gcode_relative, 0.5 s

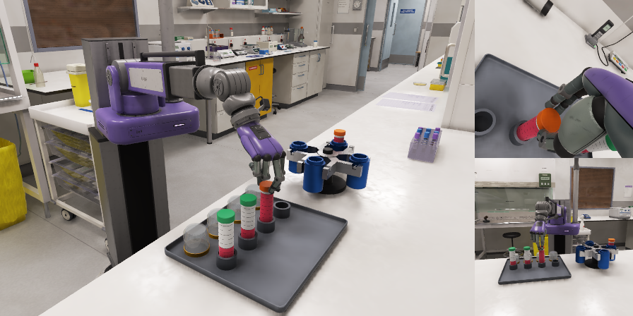R 750 54 120, 0 0 -100, 100 8 0, 29, tips 15 25 122, 24 68 123, 6 69 123, -9 31 78, -19 32 70. Base. Camera 1284 -375 454, -78 51 -37, 55 84 0

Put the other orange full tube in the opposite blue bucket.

G91 G1 X-0.1 Y0.5 Z20.3 A0.0 B0.0 C0.0 S13.3
M100 (thumb) 1.1 8.4 -2.4
M100 (index) -0.6 -3.2 -1.1
M100 (middle) 0.0 -3.5 -1.2
M100 (ring) 0.2 -0.8 -4.0
M100 (little) 1.5 -1.7 -5.4
